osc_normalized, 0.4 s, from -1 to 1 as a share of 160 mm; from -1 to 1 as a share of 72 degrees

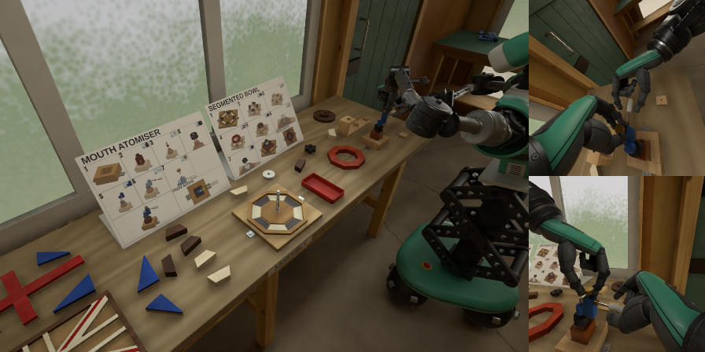R 495 69 134, 34 70 -63, 91 -7 42, 15, tips 15 26 124, 15 68 126, 6 44 74, -10 40 66, -22 40 60. L 496 127 163, 1 1 -100, -53 85 1, 11, tips 16 -33 124, 24 -59 126, 6 -60 126, -9 -41 57, -21 -40 52. Base. Camera -31 1365 789, 56 -54 -63, -69 -72 1

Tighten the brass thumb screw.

[0.000, 0.000, 0.000, 0.000, 0.000, 0.000, 0.71, 0.000, 0.000, 0.000, 0.000, 0.000, 0.000, 0.000, 0.000, 0.000, 0.000, 0.000, 0.000, 0.000, 0.000, 0.000, 0.007, 0.006, -0.004, -0.006, -0.002, -0.631, 1.00, -0.007, -0.004, 0.001, 0.000, 0.000, 0.000, 0.000, 0.000, 0.000, -0.003, -0.015, -0.008, -0.004, -0.010, -0.002, 0.000, 0.000, 0.000]
